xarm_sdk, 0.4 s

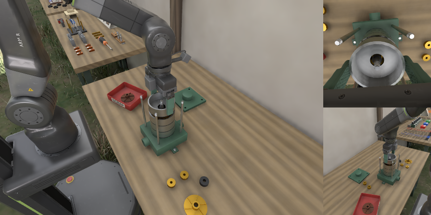R 422 -176 190, 0 0 -100, 2 -100 0, 92. Camera 206 -574 604, 34 63 -70, 86 -51 -4
arm.set_servo_cartesian([422.2, -175.8, 189.9, 180.0, 0.1, 0.9])
arm.set_gripper_position(708)

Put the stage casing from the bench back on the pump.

arm.set_servo_cartesian([421.6, -176.2, 181.5, 179.9, 0.1, 0.9])
arm.set_gripper_position(630)
